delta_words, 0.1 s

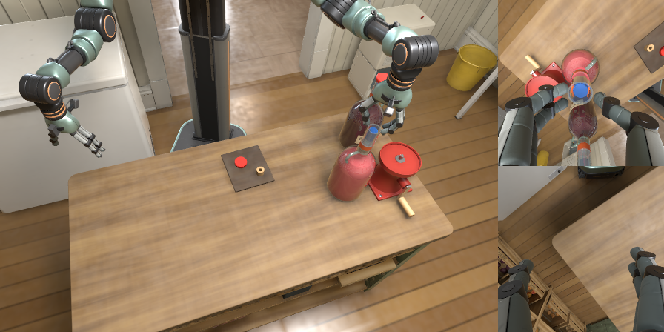R -501 836 635, 0 100 0, 98 0 -20, 126, tips 0 -75 146, 12 74 147, -12 74 147. L 376 683 617, 0 100 0, -91 0 42, 34, tips 0 26 145, 12 -25 147, -12 -25 147. Base. Camera 1824, 3 82 57, 100 -4 0

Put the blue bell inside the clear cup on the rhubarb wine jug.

R right 0 tipaway 0m500500500 L right 1 up 7 near 1 open 12t500510500i500490500m500490499 B500500500
